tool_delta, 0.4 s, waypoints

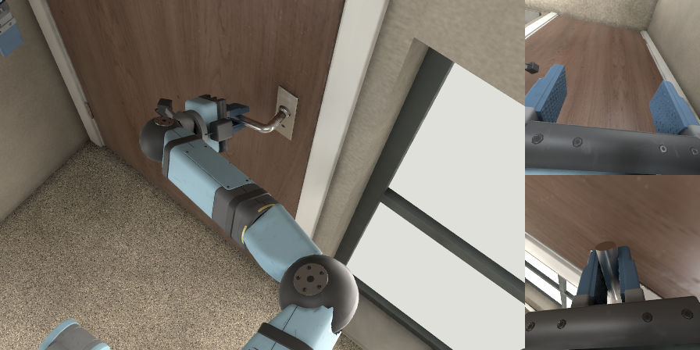R -9 1010 593, 72 44 54, -5 -74 67, 16. L -394 793 617, 0 100 0, -78 0 62, 94. Camera 1991, 3 91 42, 100 -4 0

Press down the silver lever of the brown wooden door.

R496479508502484474484 L500499500
